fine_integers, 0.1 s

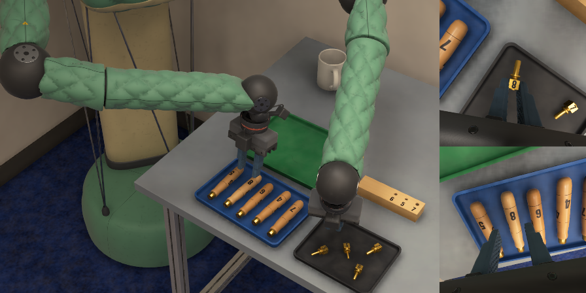R 726 142 75, 8 -12 -99, 85 53 0, 34. L 928 277 44, -27 16 -95, 54 84 -1, 13. Camera 1897 -252 1279, -71 20 -68, 28 96 -2
72588,14212,7519,14617,26384,-996,3427,92837,27744,4427,-7906,-27203,-1186,1270

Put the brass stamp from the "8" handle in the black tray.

72106,15074,11956,14616,26388,-1014,6027,92896,27702,2922,-7927,-27231,-1199,0
